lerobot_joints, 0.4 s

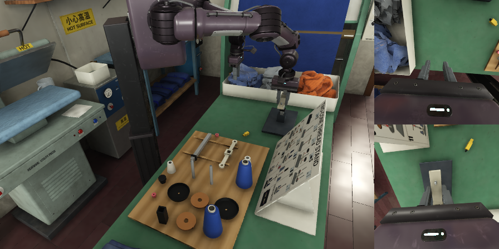R joints 86 7 -118 58 -63 11 90, 570 -69 161, 0 -1 -100, -81 58 0, 25. L joints 77 49 -95 107 -78 -13 -68, 429 198 202, 1 0 -100, -58 -81 -1, 32. Torso joints 918. Base. Camera 48 -995 756, 6 82 -57, 99 -13 -9
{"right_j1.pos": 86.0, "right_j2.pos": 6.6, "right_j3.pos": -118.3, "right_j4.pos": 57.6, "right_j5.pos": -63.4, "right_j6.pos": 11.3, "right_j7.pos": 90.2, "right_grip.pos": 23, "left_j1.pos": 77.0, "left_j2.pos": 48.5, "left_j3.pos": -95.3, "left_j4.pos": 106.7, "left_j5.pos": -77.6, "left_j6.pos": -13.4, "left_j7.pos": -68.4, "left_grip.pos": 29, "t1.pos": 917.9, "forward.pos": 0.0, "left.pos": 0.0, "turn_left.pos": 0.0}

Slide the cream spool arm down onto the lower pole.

{"right_j1.pos": 79.2, "right_j2.pos": 2.5, "right_j3.pos": -121.4, "right_j4.pos": 48.2, "right_j5.pos": -58.4, "right_j6.pos": 11.5, "right_j7.pos": 87.7, "right_grip.pos": 0, "left_j1.pos": 76.9, "left_j2.pos": 48.6, "left_j3.pos": -95.3, "left_j4.pos": 106.7, "left_j5.pos": -77.5, "left_j6.pos": -13.4, "left_j7.pos": -68.4, "left_grip.pos": 29, "t1.pos": 918.7, "forward.pos": 0.0, "left.pos": 0.0, "turn_left.pos": 0.0}
